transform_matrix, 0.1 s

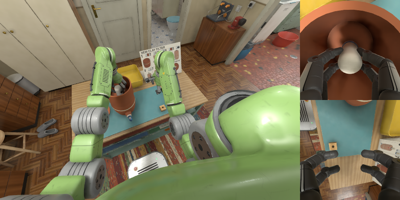R 507 -245 257, 20 0 -98, 98 2 20, 45, tips 19 -31 131, 18 30 130, -18 31 131, -18 -31 131. L 588 4 254, 0 0 -100, -41 -91 0, 27, tips 19 21 145, 18 -22 145, -18 -22 145, -18 22 145. Base. Camera 97 -28 813, 50 -20 -84, -38 -93 0
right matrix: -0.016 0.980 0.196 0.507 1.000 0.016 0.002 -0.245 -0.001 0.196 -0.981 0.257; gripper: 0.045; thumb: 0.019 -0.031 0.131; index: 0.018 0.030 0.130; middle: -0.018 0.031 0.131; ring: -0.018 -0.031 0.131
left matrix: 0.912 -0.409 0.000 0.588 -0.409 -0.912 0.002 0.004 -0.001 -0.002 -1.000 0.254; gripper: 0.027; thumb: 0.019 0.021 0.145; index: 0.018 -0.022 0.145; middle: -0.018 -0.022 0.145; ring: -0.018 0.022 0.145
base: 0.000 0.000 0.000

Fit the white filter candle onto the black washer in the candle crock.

right matrix: -0.017 0.980 0.198 0.508 1.000 0.017 0.002 -0.245 -0.002 0.198 -0.980 0.258; middle: -0.018 0.032 0.131; ring: -0.018 -0.030 0.130
left matrix: 0.792 -0.611 0.007 0.588 -0.611 -0.792 -0.001 0.004 0.006 -0.003 -1.000 0.253; gripper: 0.012; thumb: 0.017 -0.015 0.124; index: 0.021 0.029 0.108; middle: -0.015 0.030 0.107; ring: -0.015 -0.029 0.108
